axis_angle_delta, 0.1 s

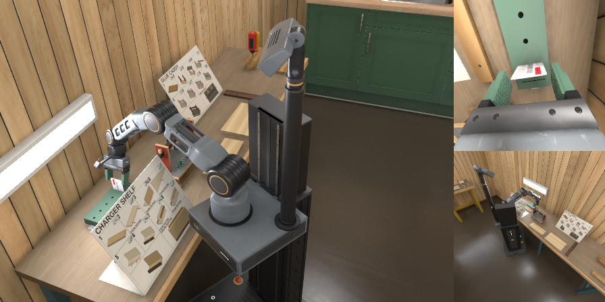R 275 -512 90, 26 14 -95, 49 -87 1, 68. Base. Camera 709 927 1305, -45 -65 -61, -80 60 -5

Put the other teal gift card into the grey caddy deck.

position: 0.0 0.0 0.0; rotation: -0.69 0.00 -0.72 0.1; gripper: 6.5
base: 0.0 0.0 0.0
